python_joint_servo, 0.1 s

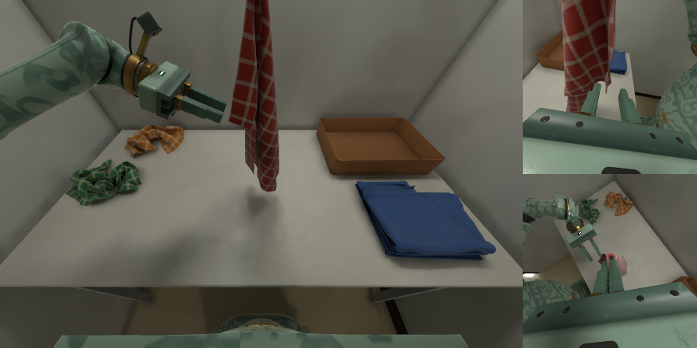R joints 130 11 -67 50 153 -121 26, 530 -17 593, 20 54 -82, 94 -35 0, 2. L joints 94 52 -74 102 155 -67 -33, 482 88 371, -3 -90 -43, -100 3 0, 33. Torso joints 318. Base. Head 0 49. Camera 152 0 551, 66 0 -75, 0 -100 0
right.servo_j([2.264, 0.188, -1.174, 0.874, 2.664, -2.104, 0.453])
right.gripper.move(0.002)
left.servo_j([1.647, 0.904, -1.288, 1.775, 2.712, -1.161, -0.578])
left.gripper.move(0.033)
torso.move(0.318)
base.move(0.000, 0.000, 0.000)
head.move(-0.001, 0.850)

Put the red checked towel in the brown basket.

right.servo_j([2.263, 0.188, -1.173, 0.873, 2.664, -2.104, 0.452])
right.gripper.move(0.001)
left.servo_j([1.621, 0.861, -1.289, 1.776, 2.679, -1.124, -0.591])
left.gripper.move(0.028)
